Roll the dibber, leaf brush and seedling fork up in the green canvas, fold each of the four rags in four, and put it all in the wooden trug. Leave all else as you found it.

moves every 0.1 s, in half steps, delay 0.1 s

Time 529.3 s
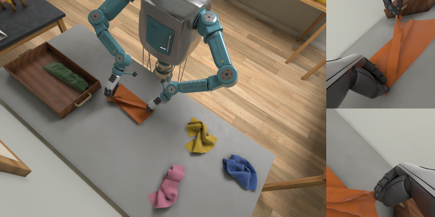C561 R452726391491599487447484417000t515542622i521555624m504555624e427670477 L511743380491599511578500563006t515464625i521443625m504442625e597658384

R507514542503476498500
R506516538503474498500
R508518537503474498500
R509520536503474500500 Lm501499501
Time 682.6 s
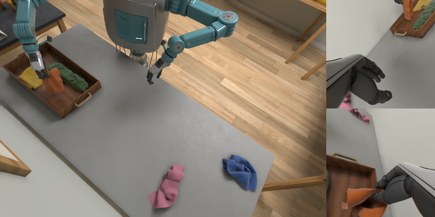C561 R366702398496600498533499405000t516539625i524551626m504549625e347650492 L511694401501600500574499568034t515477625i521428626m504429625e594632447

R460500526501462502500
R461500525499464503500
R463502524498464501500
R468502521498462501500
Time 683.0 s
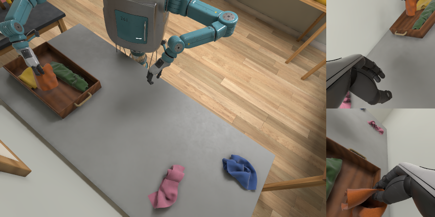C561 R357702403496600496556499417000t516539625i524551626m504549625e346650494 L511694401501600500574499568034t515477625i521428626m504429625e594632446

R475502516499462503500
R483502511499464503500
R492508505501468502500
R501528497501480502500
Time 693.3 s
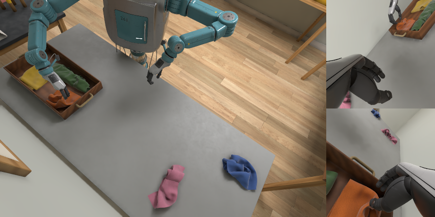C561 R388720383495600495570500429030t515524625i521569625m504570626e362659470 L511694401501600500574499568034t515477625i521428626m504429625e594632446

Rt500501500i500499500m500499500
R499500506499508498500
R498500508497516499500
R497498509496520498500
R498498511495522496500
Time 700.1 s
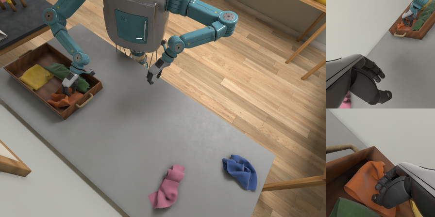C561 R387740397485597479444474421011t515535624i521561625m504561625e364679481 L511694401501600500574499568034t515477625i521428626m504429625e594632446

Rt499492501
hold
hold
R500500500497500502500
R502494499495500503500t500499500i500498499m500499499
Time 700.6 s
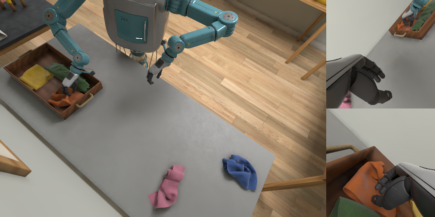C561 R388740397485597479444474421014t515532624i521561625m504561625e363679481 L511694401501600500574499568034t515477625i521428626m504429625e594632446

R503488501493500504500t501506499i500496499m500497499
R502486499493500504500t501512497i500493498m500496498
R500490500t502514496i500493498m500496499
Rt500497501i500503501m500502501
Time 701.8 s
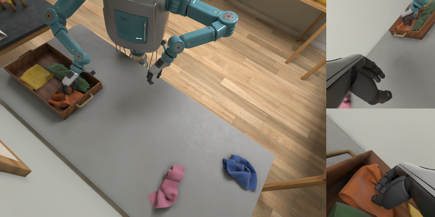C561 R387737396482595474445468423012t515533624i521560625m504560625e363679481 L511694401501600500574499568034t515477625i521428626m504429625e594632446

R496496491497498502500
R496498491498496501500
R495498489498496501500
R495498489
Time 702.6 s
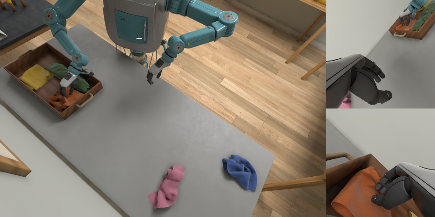C561 R385736391481593470449465422012t515533624i521560625m504560625e364679481 L511694401501600500574499568034t515477625i521428626m504429625e594632446

R495498489498498501500
R495498489498498501500
R495500489497496502500
R495500489
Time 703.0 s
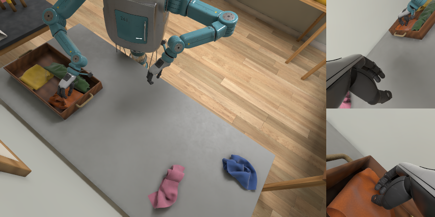C561 R384735389480593469451463421012t515533624i521560625m504560625e364679480 L511694401501600500574499568034t515477625i521428626m504429625e594632446

R496502491497498502500
R495500489497498502500
R496500491
R495500489498498501500
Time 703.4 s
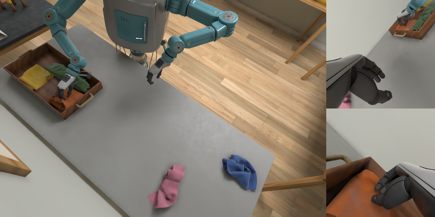C561 R384736387480592466453461421012t515533624i521560625m504560625e364679480 L511694401501600500574499568034t515477625i521428626m504429625e594632446

R494500490498498501500
R494500490497496502500e500494496
R495500489
R495502492497498502500
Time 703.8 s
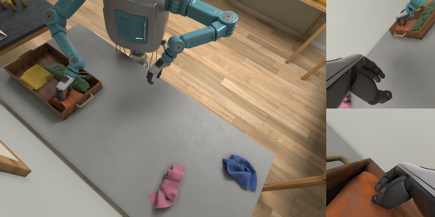C561 R383735384479591464455459421012t515533624i521560625m504560625e364679479 L511694401501600500574499568034t515477625i521428626m504429625e594632446

R495502492
R496502491498498501500
R495500489497496502500
R495502489
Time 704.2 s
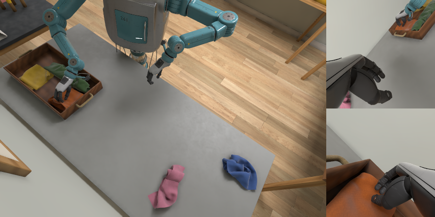C561 R381736382479590463456457421012t515533624i521560625m504560625e365678478 L511694401501600500574499568034t515477625i521428626m504429625e594632446

R496502491498498501500
R495500489498498501500
R494502490497498502500
R495502489
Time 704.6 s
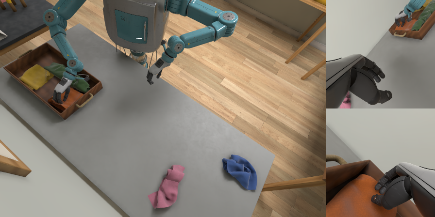C561 R380736380479589461458455421012t515533624i521560625m504560625e365679478 L511694401501600500574499568034t515477625i521428626m504429625e594632446

R496504491
R496502491
R495504492497500499500
R494504490
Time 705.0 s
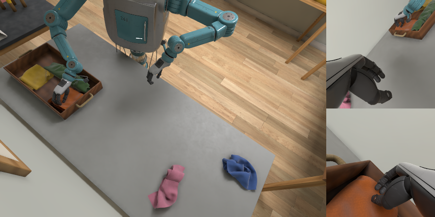C561 R379736378478589460459454421012t515533624i521560625m504560625e367679477 L511694401501600500574499568034t515477625i521428626m504429625e594632446

R495506492
R496504491
R498502494
R498500497498500501500
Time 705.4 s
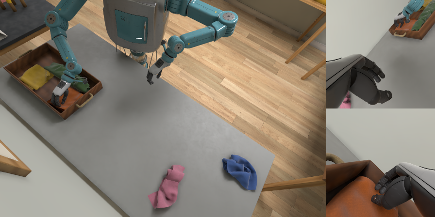C561 R379737376479589459458454422012t515533624i521560625m504560625e368680476 L511694401501600500574499568034t515477625i521428626m504429625e594632446

hold
hold
hold
R501494502503498501500t500496500i500504500m500504500
R501486502504498500500
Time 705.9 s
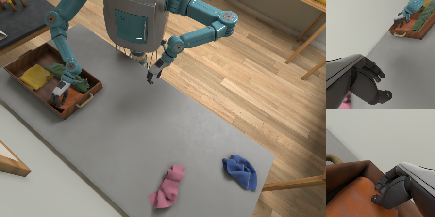C561 R378737376478588458459453422013t515533624i521560625m504561625e368680476 L511694401501600500574499568034t515477625i521428626m504429625e594632446

R499478503503496498500
R500472504505496497500t500498500i500502500m500502500
R502464506507494496500t500495500i500505500m500505500e476470503
R504458509509490496500i500505500e472462504
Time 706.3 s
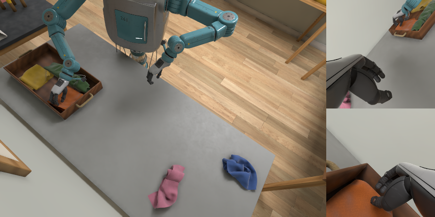C561 R379732377481590461460456419021t515529624i521564625m504565625e365677477 L511694401501600500574499568034t515477625i521428626m504429625e594632446

R509448518516484495500
R513436527521478491500t500498500m500502500
R521432536522474490500t500498500i500502500m500502500
R527434542522472493500
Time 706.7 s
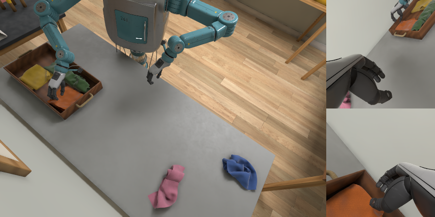C561 R381721381489595470469468411030t515525624i521569625m504569625e358668479 L511694401501600500574499568034t515477625i521428626m504429625e594632446

R533442543518470495500
R533450541515468497500
R537458536512466497500
R540462533511468498500
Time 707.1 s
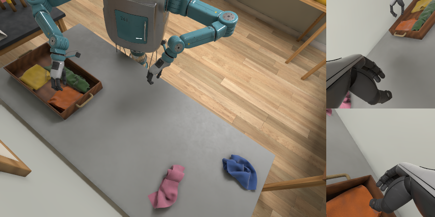C561 R388710390497598480489479403032t515523624i521571625m504571625e352658484 L511694401501600500574499568034t515477625i521428626m504429625e594632447

R541468531509470499500e489468509
R540474529509474499500
R535480525509478499500
R533486522507480500500
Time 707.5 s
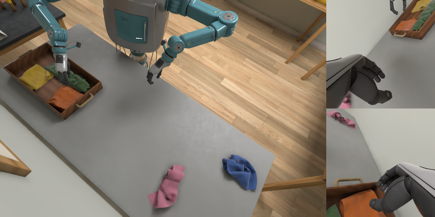C561 R396703397501599486509486401032t515523624i521571625m504571625e349652486 L511694401501600500574499568034t515477625i521428626m504429625e594632446

R519492511504488500500
R508496505
hold
hold
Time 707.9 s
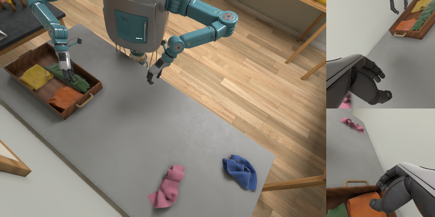C561 R400702400502599488516488402032t515523624i521571625m504571625e349651486 L511694401501600500574499568034t515477625i521428626m504429625e594632446

hold
B500501500
B501505499
B502511497
B503517495
B504522494
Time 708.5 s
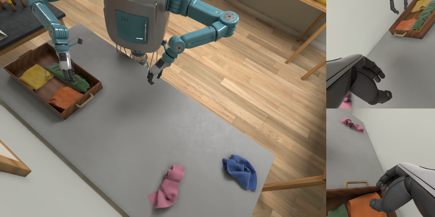C561 R401702399502599488516488402032t515523624i521571625m504571625e351651486 L512694400501600500574499567034t515477625i521428626m504429625e596632445

B505527493
B506533491
B507538490
B508542489
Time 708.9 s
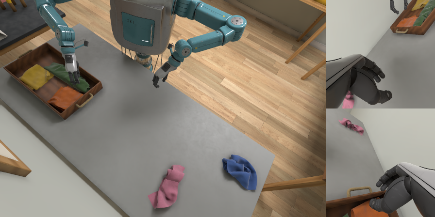C561 R409702396502599488513488402032t515523624i521571625m504571625e361651484 L521694395501600500575499566034t515477625i521428626m504429625e605632438

B508547488
B509551486
B510555485
B511558485
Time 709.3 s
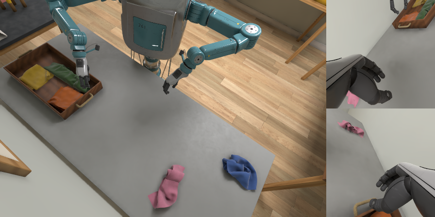C561 R424702391501599488510488401032t515523624i521571625m504571625e379651481 L535694386501600500578499563034t515477625i521428626m504429625e621632426

B512561484
B512564483
B513567482
B513569482
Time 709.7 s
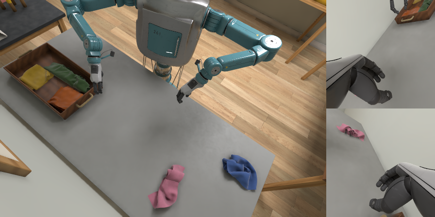C561 R442702383501599488505488401032t515523624i521571625m504571625e402651475 L553694372501600500581499559034t515477625i521428626m504429625e641632408

B513570481
B514571481
B514572481
B514572481
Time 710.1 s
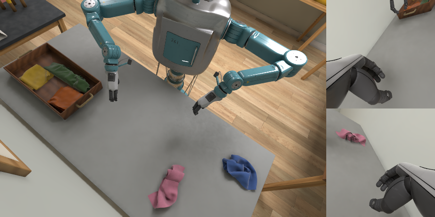C561 R464702373500599488499488401032t515523624i521571625m504571625e428651467 L574694356501600500584499554034t515477625i521428626m504429625e663632386

B514572481
B513571481
B513570481
B513568482
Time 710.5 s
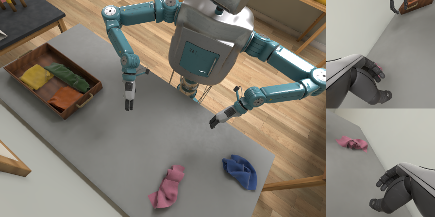C561 R485702361499599488493488401032t515523624i521571625m504571625e455651457 L593694338501600500587499549034t515477625i521428626m504429625e684632363

B513566482
B512564483
B511562484
B511559485
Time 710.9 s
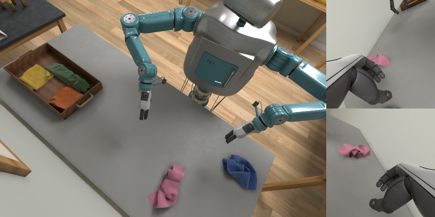C561 R503702349499599488488488401032t515523624i521571625m504571625e479651446 L610694320501600500590499544034t515477625i521428626m504429625e703632340

B511555485
B510550486
B508546488
B507542489
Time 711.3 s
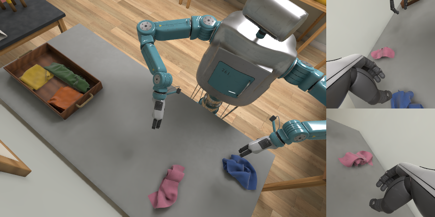C561 R518702338498599488484488402032t515523624i521571625m504571625e498651437 L624694304501600500592499540034t515477625i521428626m504429625e717632320

B507538490
B506532491
B505527493
B504522494
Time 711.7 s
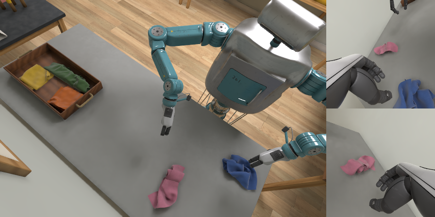C561 R529702331498599489481488403032t515523624i521571625m504571625e512651430 L633694293501600500593499537034t515477625i521428626m504429625e727632306

B503516496
B502511497
hold
hold
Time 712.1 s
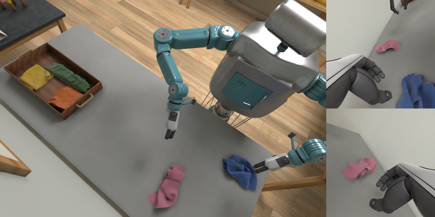C561 R533702327497599489479488403032t515523624i521571625m504571625e517651426 L637694288501600500593499536034t515477625i521428626m504429625e731632300

hold
hold
hold
hold
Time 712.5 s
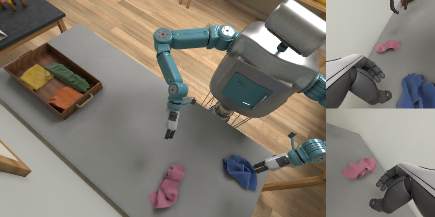C561 R533702327498599488479488403032t515523624i521571625m504571625e518651426 L637694288501600500593499536034t515477625i521428626m504429625e731632300

E513500
E537500
E564500
E576500
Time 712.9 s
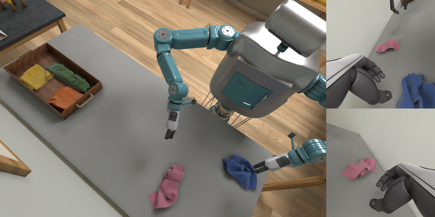C561 R533702327498599488479488403032t515523624i521571625m504571625e518651426 L637694288501600500593499536034t515477625i521428626m504429625e731632300

E565500
hold
hold
hold
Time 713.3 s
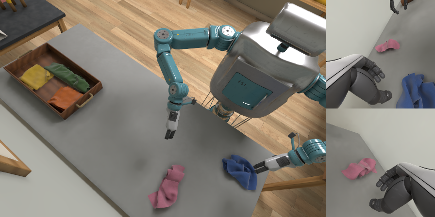C561 R533702327498599488479488403032t515523624i521571625m504571625e518651426 L637694288501600500593499536034t515477625i521428626m504429625e731632300

hold
hold
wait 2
B500496499
B501485498
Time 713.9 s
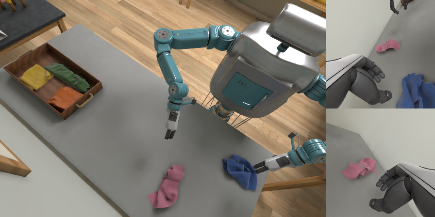C561 R533702327498599488479488403032t515523624i521571625m504571625e518651426 L637694288501600500593499536034t515477625i521428626m504429625e731632300

B503470495
B505457493
B505449492
B505449492
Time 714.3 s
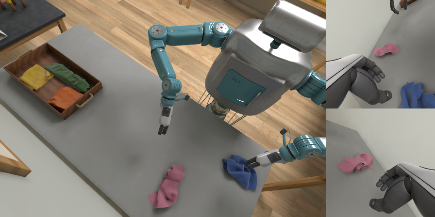C561 R522702334497599489478488403032t515523624i521571625m504571625e508651433 L626694294500600500594500535034t515477625i521428626m504429625e719632304

B504457493
B503471495
B501488498
hold
